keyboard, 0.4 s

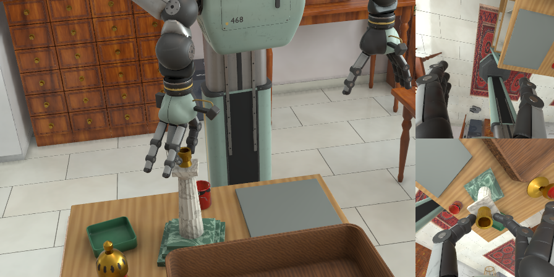R -88 592 1055, 0 100 0, -51 0 -86, 30, tips 0 -25 145, 23 102 129, 0 23 146, -23 103 129. L 379 550 1271, 0 100 0, -97 0 -23, 126, tips 0 76 145, 23 -74 147, 0 -74 147, -23 -74 147. Base. Camera 849, -3 47 88, 100 6 0

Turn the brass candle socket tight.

R> a2 e36 x11 thumb 0 4 -1 middle 0 -7 -2 ring 0 -2 2
